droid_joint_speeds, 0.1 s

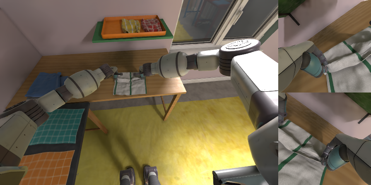R joints 87 31 -115 86 30 -46 90, 781 -102 45, 8 1 -100, 100 2 8, 0, tips 23 50 151, 30 69 153, 6 70 153. L joints 59 34 -69 84 23 -55 58, 796 138 44, 9 -1 -100, -100 2 -9, 0, tips 22 -52 151, 30 -71 154, 6 -65 151. Torso joints 559. Base. Head -6 54. Camera 114 -7 749, 58 -6 -81, -10 -100 0

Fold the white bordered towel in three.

[-0.02, -0.06, -0.05, -0.11, 0.05, 0.05, 0.03, 1.00, 0.000, 0.000, 0.000, 0.000, 0.000, 0.000, 0.000, 0.000, 0.000, -0.02, -0.05, -0.01, -0.11, -0.02, 0.07, -0.01, 1.00, 0.000, 0.000, 0.000, 0.000, 0.000, 0.000, 0.000, 0.000, 0.000, 0.003, 0.000, 0.000, 0.00, 0.00, 0.00]
